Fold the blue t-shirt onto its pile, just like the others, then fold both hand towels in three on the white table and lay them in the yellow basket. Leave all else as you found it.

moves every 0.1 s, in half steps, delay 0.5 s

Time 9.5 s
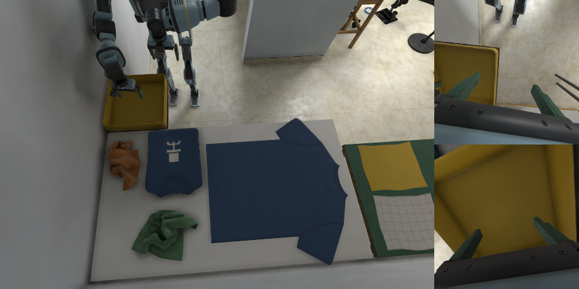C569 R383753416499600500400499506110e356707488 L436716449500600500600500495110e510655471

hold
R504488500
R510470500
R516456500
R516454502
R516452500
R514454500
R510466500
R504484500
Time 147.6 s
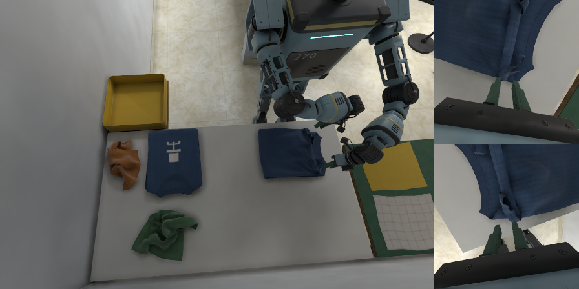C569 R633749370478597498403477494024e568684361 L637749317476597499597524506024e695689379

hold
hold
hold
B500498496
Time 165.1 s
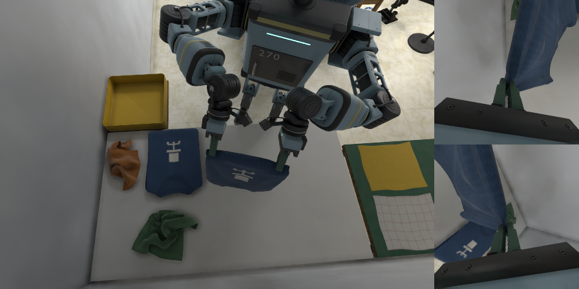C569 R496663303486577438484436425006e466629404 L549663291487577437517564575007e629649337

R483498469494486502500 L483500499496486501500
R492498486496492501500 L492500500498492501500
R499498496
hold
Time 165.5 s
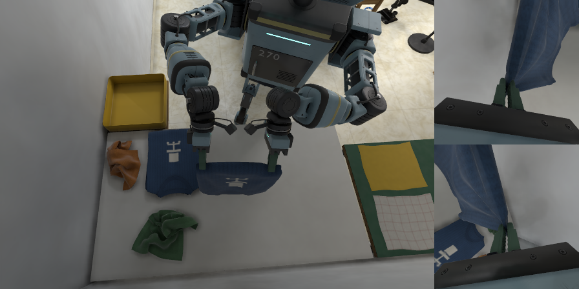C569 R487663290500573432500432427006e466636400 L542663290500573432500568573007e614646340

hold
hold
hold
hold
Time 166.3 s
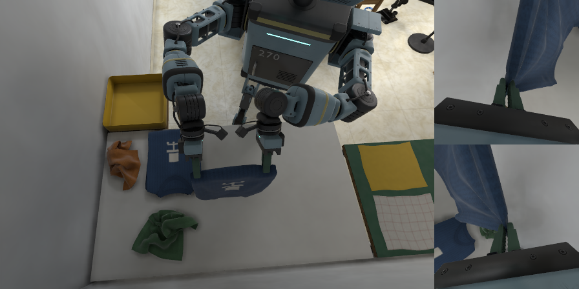C569 R485663286505572431505430428006e467638398 L540663290505572431495570572006e610646341

B508481500
B509477501
B511474501
B512470500
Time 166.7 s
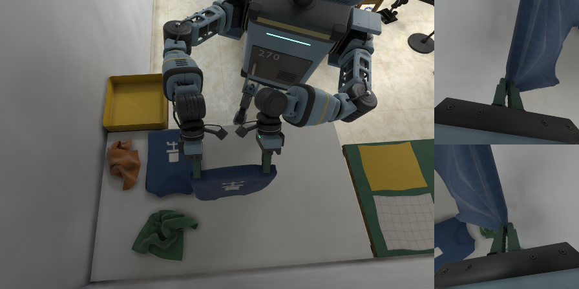C569 R485663286504572431505430428006e467638398 L540663290505572431495570572006e609646341

B513467500
B514465501
B515464501
B515463500
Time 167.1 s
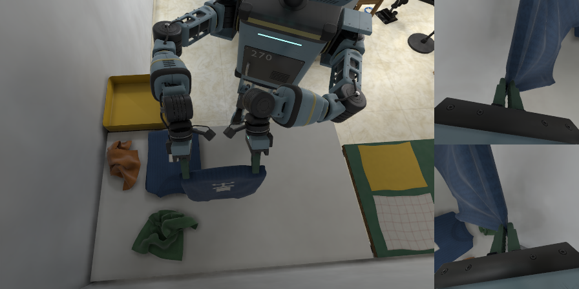C569 R475663285505572431505430428006e459638398 L530663289505572431495570572006e601646341

B516463500
B515463500
B515464501
B514466501
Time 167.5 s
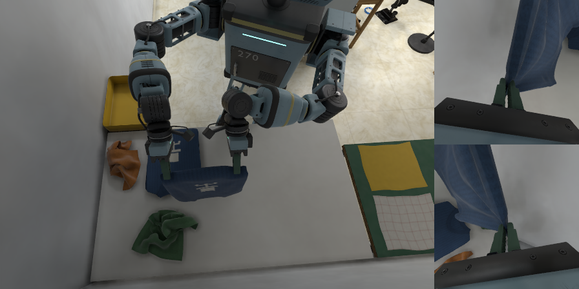C569 R460663284505572431505430428006e444638397 L515663288505572431495570572006e587646340

B513468500
B512471500
B510475500
B509479501
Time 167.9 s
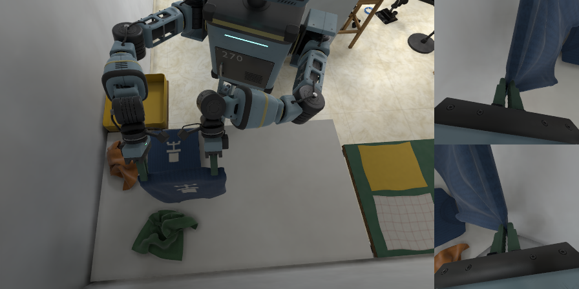C569 R443663283505572431505430428006e427638396 L498663287505572431495570572006e569646339

B507483500
B505487500
B503492500
L502498501
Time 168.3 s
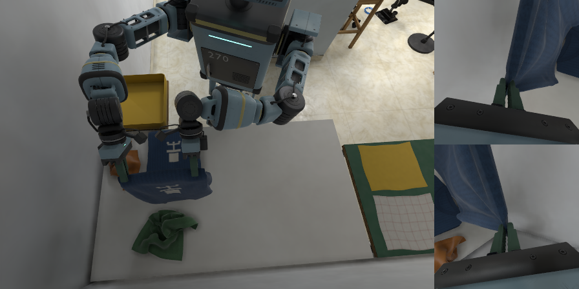C569 R427663282505572431505430428006e409638395 L482663286505572431495570572006e552646338

hold
hold
hold
hold
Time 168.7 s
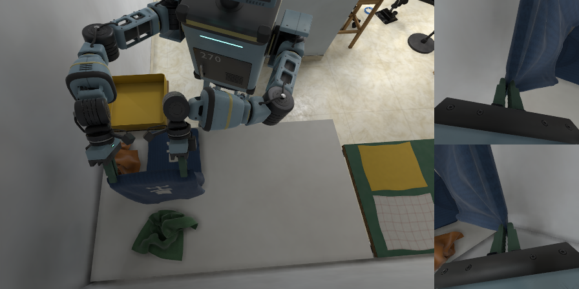C569 R421663282505572431505430428006e403638394 L476663286505572431495570572006e545646338

hold
hold
hold
hold
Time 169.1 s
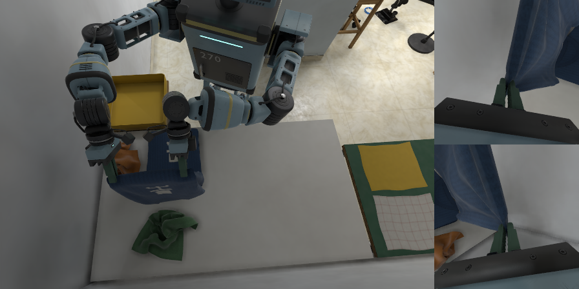C569 R421663282505572431505430428006e403638394 L476663286505572431495570572006e546646338

hold
hold
hold
hold
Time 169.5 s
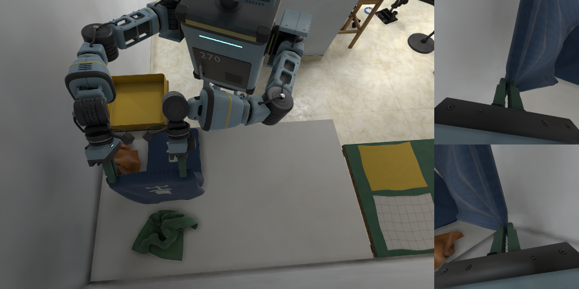C569 R421663282505572431505430428006e403638394 L476663286505572431495570572006e545646338

hold
hold
hold
hold
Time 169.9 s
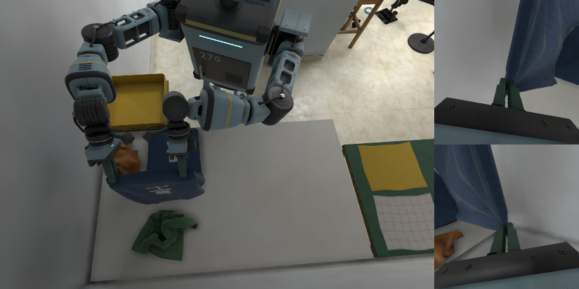C569 R421663282505572431505430428006e403638394 L476663286505572431495570572006e545646338

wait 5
R500510494 L500510494
R499520490 L501520487
R500532484 L502534483
R501538481 L501540481
R500544485 L502546485
R500546492 L502546491
R499548498 L499548498
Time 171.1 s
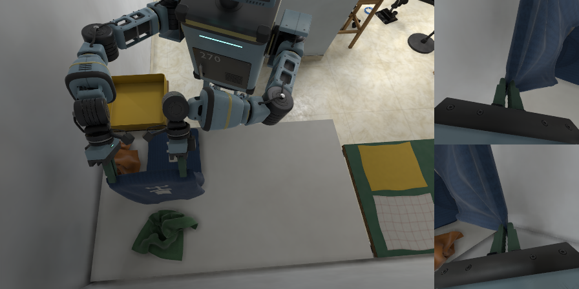C569 R421664281505572431505430428006e403640393 L476664285505572431495570572006e545647338

R499552504 L501552502501500502500
R500548506e487514506 L500550506
R499542511 L499542511
R501532518502500499500 L499534519
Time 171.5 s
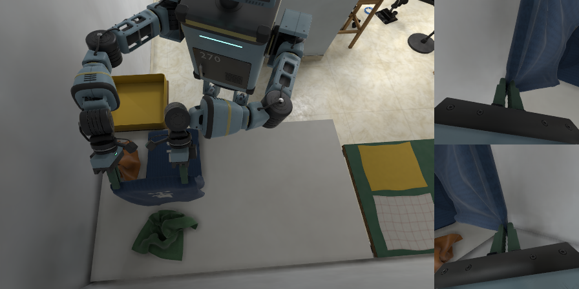C569 R421672278505572431505431428006e404643391 L476672282505572431495570572006e546651337

R499526527 L499526527502500499500
R498522538502500501500 L498520538
R496520547 L498520546
R496516553502500499500 L498518552502498501500e504498499
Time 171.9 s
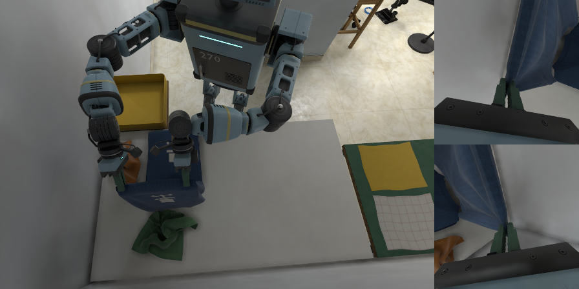C569 R421683278505572431505430428006e402648392 L476683282505572431495569572006e548656336

R495516555502500499500 L497516555504498501500e502492499
R497518555502498501500 L496516553e498496501
R498520552504498501500 L496520553502500499500e498496501
R497520549 L499522548504500499500e499490502
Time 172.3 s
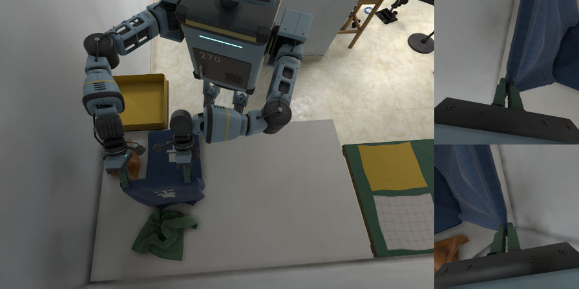C569 R421689284504573431505431428006e397649396 L476689288504573431495569572006e549660336

R496522545502500499500 L498522544e497494503
R498524544504500499500 L498522544504500501500e494494502
R498526544504500501500 L498526544e494492502
R497524542 L497524542502500501500e492494502
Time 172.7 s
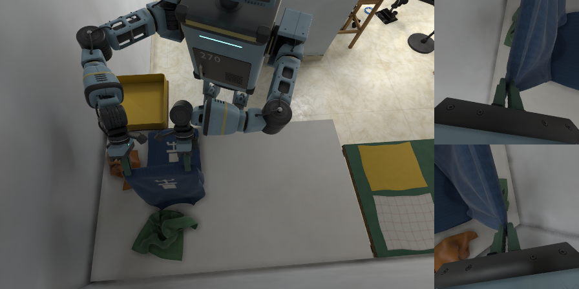C569 R420693297504574433506433426006e388649406 L475693300504574433495567574006e549659336

R497524542502500501500 L496524545504500501500e488494503
R495528543504500499500 L498526544e487492504
R497524542504498499500 L497524542502498499500e487496506
R497526542504498501500 L497526540502498499500e487506506
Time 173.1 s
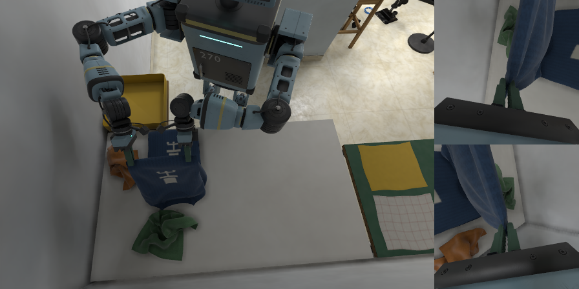C569 R419698305504575434505434425006e384650411 L474698309504575434495566575006e548658336

R497530542 L497530542504500501500e487502504
R497530542504500501500 L499530542504500501500e485494504
R497526540 L499526540e485498506
R496520532502500499500 L499520534502498499500e487506506
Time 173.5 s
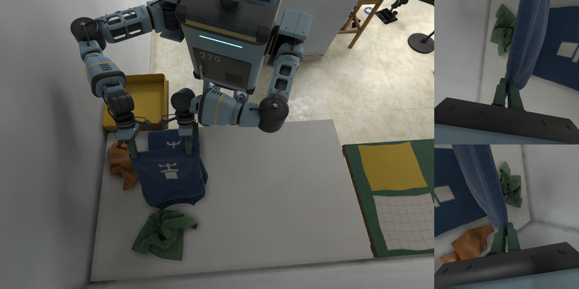C569 R418703315504576435505435424006e380652417 L474703318504577436495564576006e546657336

R498518523 L498518523504498499500
R501512510 L499510511
R501502502
L500500500501500502500
